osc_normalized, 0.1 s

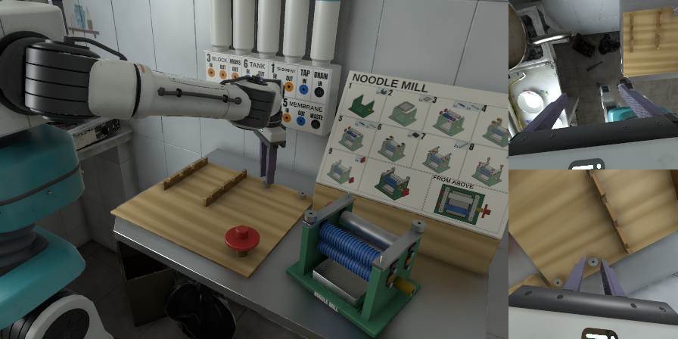R 598 -278 48, -1 0 -100, 65 76 0, 37. L 331 230 406, 0 0 -100, 0 -100 0, 128. Base. Camera -250 -695 578, 77 42 -47, 49 -87 2

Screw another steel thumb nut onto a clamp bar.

[0.000, 0.000, -0.039, 0.000, 0.000, 0.000, 0.43, 0.000, 0.000, 0.000, 0.000, 0.000, 0.000, -1.00, 0.000, 0.000, 0.000]
